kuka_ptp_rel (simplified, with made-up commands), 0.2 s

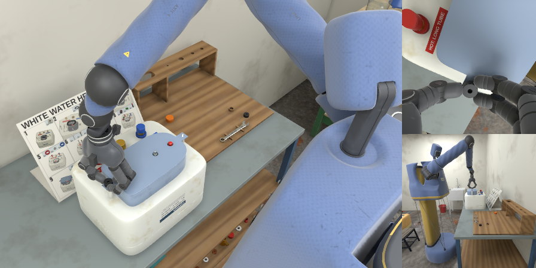R joints 125 -4 -111 111 -56 24 1, 538 231 262, 0 0 -100, -90 -43 0, 15, tips 0 -20 159, 15 16 160, -15 18 160. Torso joints 705. Base. Camera -84 528 1113, 50 -52 -70, -67 -74 7

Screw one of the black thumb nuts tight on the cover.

PTP_REL {A1 -2.18, A2 0.47, A3 2.16, A4 -0.33, A5 -3.64, A6 -0.94, A7 20.75}
GRIP(0.0)
